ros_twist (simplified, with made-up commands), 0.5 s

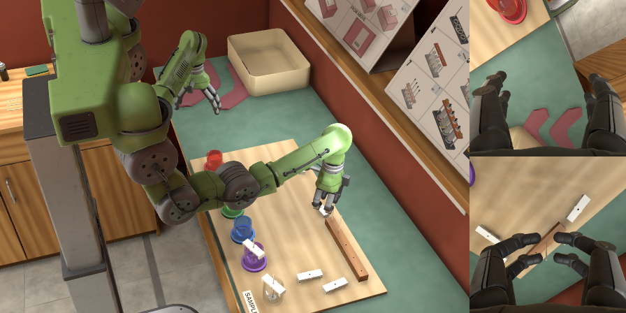R 593 -95 133, 0 1 -100, 71 70 1, 17, tips 18 -17 130, 18 16 131, -18 16 131, -18 -16 130. L 345 475 162, 0 0 -100, -87 50 0, 126, tips 18 74 147, 18 -74 146, -18 -74 147, -18 74 147. Base. Camera 13 -1109 1301, 21 73 -65, 96 -30 -2

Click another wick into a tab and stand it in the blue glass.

right_twist: {linear: {x: 0.075, y: -0.090, z: -0.052}, angular: {x: 0.00, y: 0.00, z: 0.00}}
right_gripper: {position: 0.017}
right_thumb: {thumb_x: 0.000, thumb_y: 0.000, thumb_z: 0.000}
right_index: {index_x: 0.000, index_y: 0.000, index_z: 0.000}
right_middle: {middle_x: 0.000, middle_y: 0.000, middle_z: 0.000}
right_ring: {ring_x: 0.000, ring_y: 0.000, ring_z: 0.000}
left_twist: {linear: {x: 0.001, y: -0.001, z: 0.000}, angular: {x: 0.00, y: 0.00, z: 0.00}}
left_gripper: {position: 0.126}
left_thumb: {thumb_x: 0.000, thumb_y: 0.000, thumb_z: 0.000}
left_index: {index_x: 0.000, index_y: 0.000, index_z: 0.000}
left_middle: {middle_x: 0.000, middle_y: 0.000, middle_z: 0.000}
left_ring: {ring_x: 0.000, ring_y: 0.000, ring_z: 0.000}
cmd_vel: {linear: {x: 0.000, y: 0.000}, angular: {z: 0.000}}
